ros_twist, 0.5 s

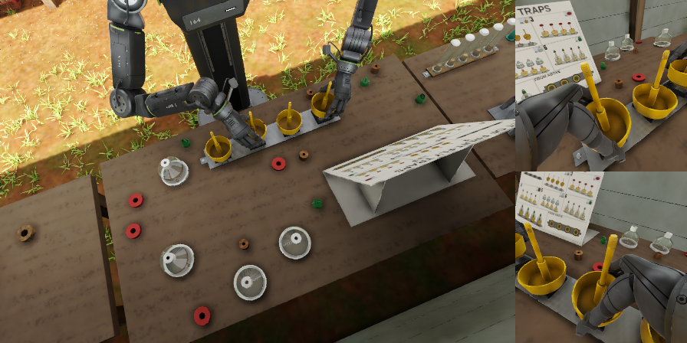R 466 -11 71, -3 51 -86, 100 7 0, 81, tips 14 -14 102, 18 83 106, 3 79 106, -10 78 102, -23 79 90. L 466 233 72, -9 -50 -86, -99 17 0, 80, tips 13 12 102, 17 -82 106, 4 -79 105, -11 -77 102, -23 -77 91. Base. Camera 915 -108 841, -38 7 -92, 36 93 -8

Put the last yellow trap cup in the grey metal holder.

right_twist: {linear: {x: 0.003, y: 0.001, z: -0.024}, angular: {x: 0.02, y: 0.01, z: 0.00}}
right_gripper: {position: 0.068}
right_thumb: {thumb_x: 0.000, thumb_y: 0.000, thumb_z: 0.000}
right_index: {index_x: 0.000, index_y: 0.000, index_z: 0.000}
right_middle: {middle_x: 0.000, middle_y: 0.000, middle_z: 0.000}
right_ring: {ring_x: 0.000, ring_y: 0.000, ring_z: 0.000}
right_little: {little_x: 0.000, little_y: 0.000, little_z: 0.000}
left_twist: {linear: {x: 0.004, y: 0.001, z: -0.024}, angular: {x: -0.03, y: 0.01, z: 0.00}}
left_gripper: {position: 0.065}
left_thumb: {thumb_x: 0.000, thumb_y: 0.000, thumb_z: 0.000}
left_index: {index_x: 0.000, index_y: 0.000, index_z: 0.000}
left_middle: {middle_x: 0.000, middle_y: 0.000, middle_z: 0.000}
left_ring: {ring_x: 0.000, ring_y: 0.000, ring_z: 0.000}
left_little: {little_x: 0.000, little_y: 0.000, little_z: 0.000}
cmd_vel: {linear: {x: 0.000, y: 0.000}, angular: {z: 0.000}}
